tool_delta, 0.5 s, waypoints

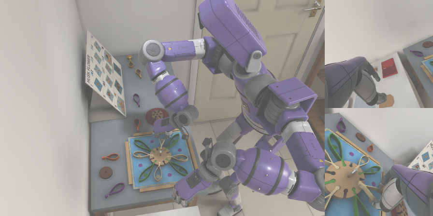R -7 1060 799, 1 98 22, -99 -2 11, 15, tips 14 26 124, 16 67 125, 7 44 63, -10 42 56. L 69 885 422, 0 100 -1, 90 0 43, 20, tips 15 -22 124, 15 -71 125, 7 -43 74, -10 -40 66. Base. Camera 1106, 0 74 68, 100 1 0

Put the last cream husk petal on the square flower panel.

R500499522501522500485t502508499i501492498m500501500r500501499 L500500500500500500499t500500500i500500500m500500500r500500500
